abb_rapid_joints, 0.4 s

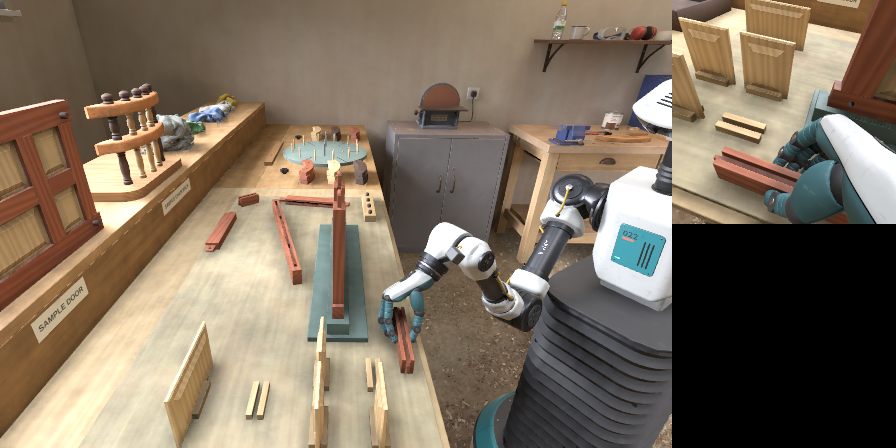R joints 48 -7 103 -7 -96 42, 641 -172 41, 27 42 -87, 84 -54 0, 20, tips 15 27 125, 21 63 126, 4 63 126, -13 62 123, -28 62 109. Torso joints 211. Base. Camera 1083 265 598, -48 -76 -44, -85 53 1
MoveAbsJ [48.2,-7.3,103.3,-6.9,-95.8,41.6], vmax, fine, tool0;
g_MoveTo 20.4;
Set_thumb [15.3,27.2,125.2];
Set_index [21.3,62.7,126.0];
Set_middle [3.6,62.5,126.4];
Set_ring [-13.1,62.0,122.6];
Set_little [-27.6,62.3,108.7];
Set_torso [211.3];
Set_base [0.0,0.0,0.0];

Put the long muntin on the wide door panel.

MoveAbsJ [48.2,-7.0,103.4,-6.2,-95.7,40.9], vmax, fine, tool0;
g_MoveTo 5.9;
Set_thumb [15.6,39.1,121.0];
Set_index [20.7,59.8,123.8];
Set_middle [3.7,62.9,124.4];
Set_ring [-12.1,61.1,121.1];
Set_little [-27.7,63.2,108.8];
Set_base [0.3,0.1,0.0];
